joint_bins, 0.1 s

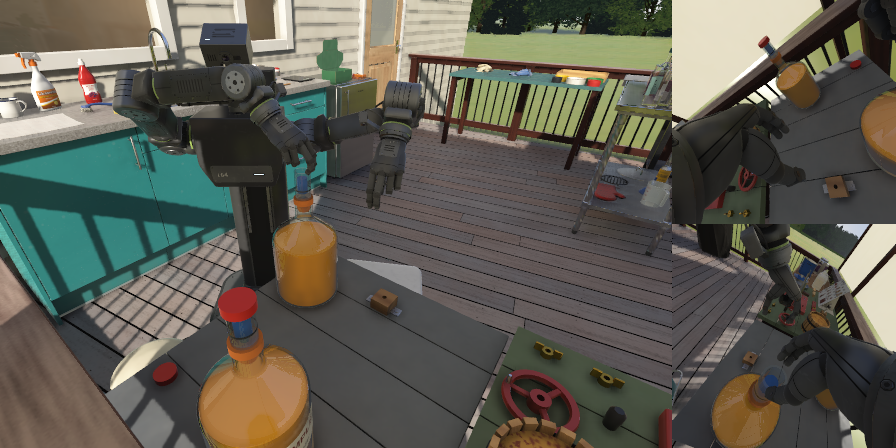R joints 125 -3 -94 70 -63 57 -144, 456 217 355, -18 19 -97, 71 70 0, 38, tips 13 14 105, 20 64 105, 6 65 105, -8 34 55, -18 33 49. L joints 137 67 -117 86 109 -72 -2, 534 376 315, -3 -2 -100, -94 35 2, 52, tips 13 -7 105, 20 -71 106, 6 -71 105, -8 -34 55, -18 -33 50. Torso joints 542. Base. Camera 1178 267 637, -86 3 -51, 3 100 1

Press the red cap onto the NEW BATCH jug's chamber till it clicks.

128 128 128 127 128 129 128 115 128 128 128 128 128 128 128 128 128 128 128 128 128 128 128 128 128 128 128 128 128 128 165 128 128 128 128 128 128 128 128 128 128 128 128 128 128 128 128 128 128 128
